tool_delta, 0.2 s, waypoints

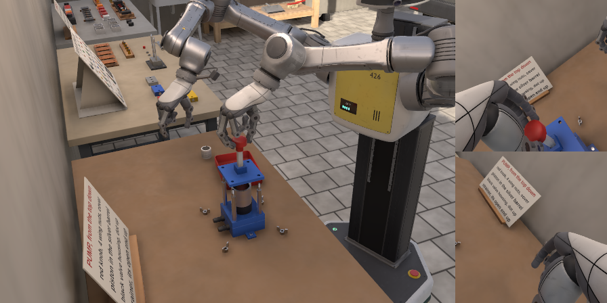R -181 615 1189, 0 100 0, -75 0 -66, 42, tips 12 11 130, 16 91 131, 6 47 80, -11 43 71. L 3 525 952, 0 100 -1, 94 0 34, 28, tips 15 -28 134, 26 -72 135, 6 -72 135, -11 -45 62. Camera 785, -2 51 86, 100 5 0

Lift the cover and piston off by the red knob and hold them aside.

R500500500500500500499t500500500m501500499r500500500 L500500485500500500485t503466487i497517494m499516493r500499498
